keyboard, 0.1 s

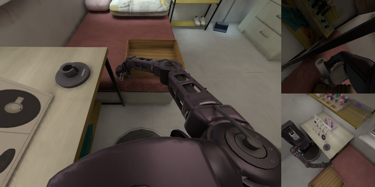R -146 568 489, 2 96 28, -100 0 5, 21, tips 13 22 104, 19 55 105, 6 57 105, -8 33 52, -17 33 46. Base. Camera 1060, 0 87 50, 100 0 0

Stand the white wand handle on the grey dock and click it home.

> r14 x14
